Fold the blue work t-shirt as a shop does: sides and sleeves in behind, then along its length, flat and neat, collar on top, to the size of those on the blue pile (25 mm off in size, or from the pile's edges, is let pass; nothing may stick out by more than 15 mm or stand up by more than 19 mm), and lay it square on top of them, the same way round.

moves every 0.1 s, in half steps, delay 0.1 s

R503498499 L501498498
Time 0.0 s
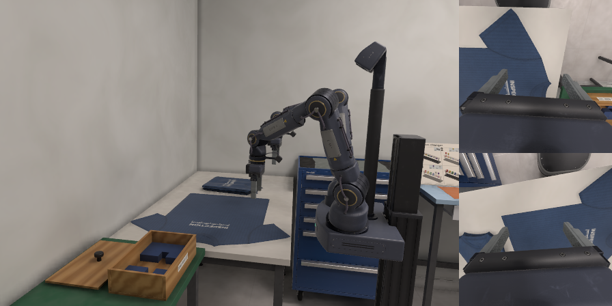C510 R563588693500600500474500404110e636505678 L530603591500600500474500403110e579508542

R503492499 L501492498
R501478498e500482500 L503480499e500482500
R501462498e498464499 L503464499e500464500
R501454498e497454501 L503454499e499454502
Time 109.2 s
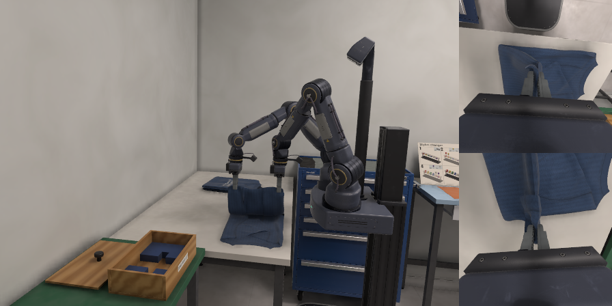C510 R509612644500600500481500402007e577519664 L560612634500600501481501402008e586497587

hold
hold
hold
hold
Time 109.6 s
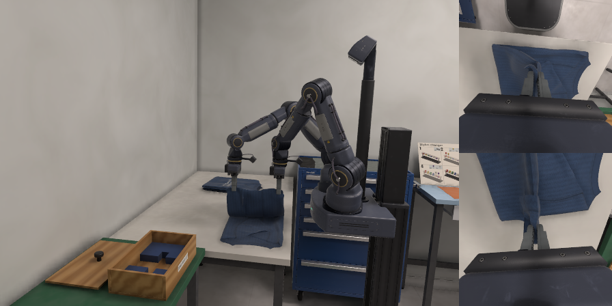C510 R508612639500600500481500402007e576519659 L559612629500600500481500402008e585497581

hold
hold
hold
hold
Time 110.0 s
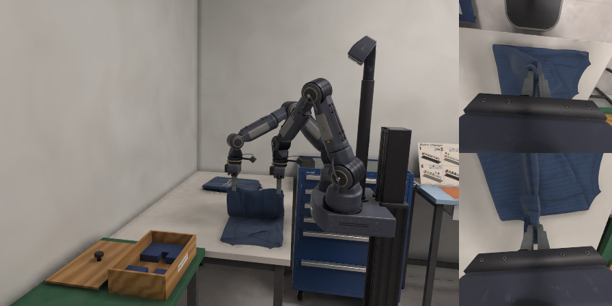C510 R508612639500600500481500402007e576519659 L559612629500600500481500402008e585497581

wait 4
R502502497 L502502497
R501506491502500501500 L501508491
R502512485 L501512487503500499500
R501516482504500500500 L500516484
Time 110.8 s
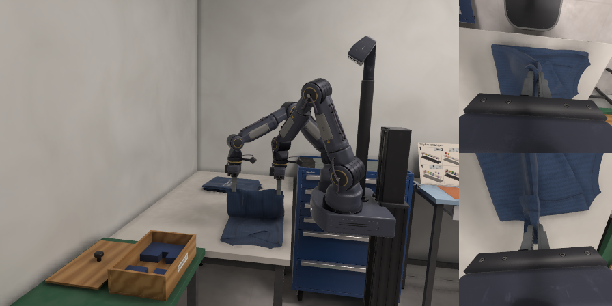C510 R508613638500600501481501402007e576519658 L559613628500600500481500402008e584497581

R500520479504500500500 L500520479504500500500
R500522477504500500500 L500524477504502500500
R500524472505500503500 L500526472505502499500
R499528469505500503500 L499528469
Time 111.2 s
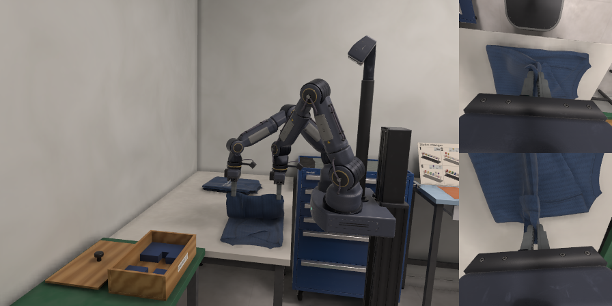C510 R508618634500600504481504402007e575522654 L559618624500600504481504402008e583498580

R498530467506500501500 L499530469505500499500
R497532468506500501500 L499532469505500499500
R499532469506500501500 L498532471505500499500
R500530472505500503500 L498530471504500500500
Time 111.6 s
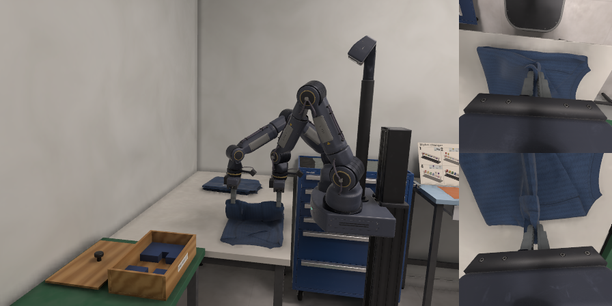C510 R507625627499600508481508402007e573528647 L558625617502600508481508402008e579499577

R498530471506500501500 L498530471506500501500
R499530469506500501500 L498530471507500500500
R497530468506500501500 L498532471505502499500
R496530470505500503500 L498530471505502499500
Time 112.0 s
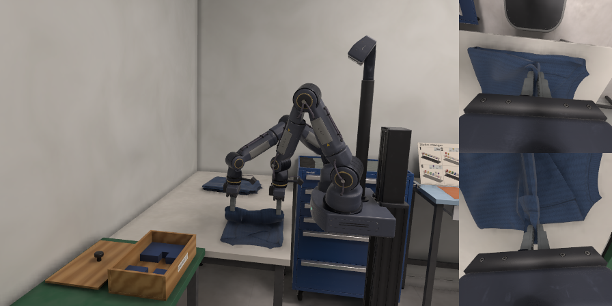C510 R507631621498599513481512403007e572535641 L557631611502599512481512403008e574502575

R498532471505500503500 L498530471505500499500
R500532472506500501500 L499530474505500499500
R498534471506500501500 L499534474504500500500
R497532473506500501500 L499534474504500500500
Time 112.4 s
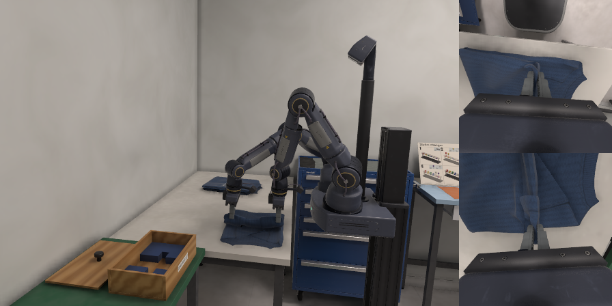C510 R506638614497598517481516403007e571543635 L557638605504599516481516403008e568507571

R498530476 L498532476504500500500
R499528478503498502500 L499528478504500500500
R498526483503500502500 L500524484
R501522487503500502500 L501520487503500499500
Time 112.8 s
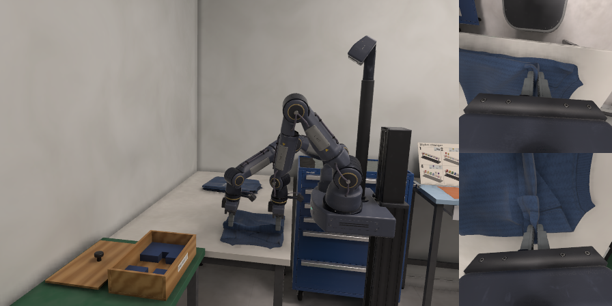C510 R505645609496598520481519404007e570552631 L556645600504598519481519404008e562512568

R501516491 L499516490
R500510493 L500512493
R499506497 L502506497
hold
